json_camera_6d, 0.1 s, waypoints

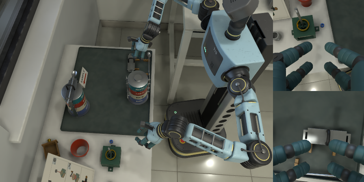R -12 -208 1435, -41 48 77, -7 -86 50, 21, tips 19 -17 108, 19 21 108, -19 20 108, -19 -20 108. L 23 195 1070, -56 30 77, 23 -84 49, 18, tips 18 17 131, 19 -17 131, -19 -17 131, -19 17 131. Base. Camera 1260, 0 -50 -87
{"right": {"position": [-0.012, -0.208, 1.435], "rotation": [-0.909, -0.153, -0.387, -0.068, -0.863, 0.500], "gripper": 0.021, "thumb": [0.019, -0.017, 0.108], "index": [0.019, 0.021, 0.108], "middle": [-0.019, 0.020, 0.108], "ring": [-0.019, -0.020, 0.108]}, "left": {"position": [0.023, 0.195, 1.070], "rotation": [-0.796, -0.455, -0.399, 0.234, -0.840, 0.490], "gripper": 0.018, "thumb": [0.018, 0.017, 0.131], "index": [0.019, -0.017, 0.131], "middle": [-0.019, -0.017, 0.131], "ring": [-0.019, 0.017, 0.131]}, "base": [0.000, 0.000, 0.000]}

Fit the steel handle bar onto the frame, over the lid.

{"right": {"position": [-0.037, -0.213, 1.471], "rotation": [-0.882, -0.258, -0.394, 0.028, -0.864, 0.503], "gripper": 0.018, "thumb": [0.019, -0.017, 0.109], "index": [0.019, 0.020, 0.108], "middle": [-0.019, 0.020, 0.109], "ring": [-0.019, -0.019, 0.108]}, "left": {"position": [0.023, 0.195, 1.070], "rotation": [-0.794, -0.462, -0.396, 0.245, -0.838, 0.487], "gripper": 0.018, "thumb": [0.018, 0.017, 0.131], "index": [0.019, -0.018, 0.130], "middle": [-0.019, -0.017, 0.130], "ring": [-0.019, 0.018, 0.131]}, "base": [0.001, 0.000, 0.000]}
